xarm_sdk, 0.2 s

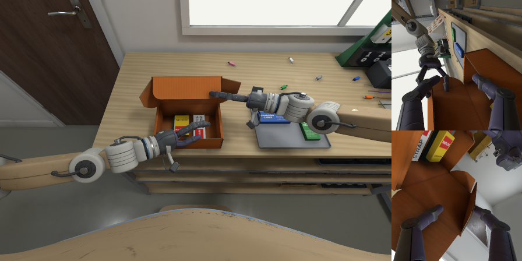R 467 -67 999, 31 95 -9, -65 28 70, 57, tips 0 -35 146, 0 38 147. L 360 -16 944, 46 -85 -25, 1 29 -96, 63, tips 0 40 146, 0 -40 147. Base. Head 0 58. Camera 85 0 1400, 52 0 -85, 0 -100 0
right.set_servo_cartesian([466.7, -67.2, 998.8, 97.1, 44.9, 166.9])
right.set_gripper_position(384)
right.move_thumb(0.0, -35.2, 146.3)
right.move_index(0.0, 38.3, 147.2)
left.set_servo_cartesian([359.8, -16.1, 944.3, -104.9, 8.3, -153.9])
left.set_gripper_position(427)
left.move_thumb(0.0, 39.5, 145.9)
left.move_index(0.0, -40.4, 147.0)
base.move(0.0, 0.0, 0.0)
head.move(0.0, 58.4)

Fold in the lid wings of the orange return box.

right.set_servo_cartesian([464.6, -78.3, 1009.3, 97.7, 40.5, 168.6])
right.set_gripper_position(403)
right.move_thumb(0.0, -37.5, 146.3)
right.move_index(0.0, 39.0, 147.1)
left.set_servo_cartesian([359.6, -15.1, 936.7, -105.2, 8.1, -154.0])
left.set_gripper_position(584)
left.move_thumb(0.0, 62.5, 143.9)
left.move_index(0.0, -40.8, 147.0)
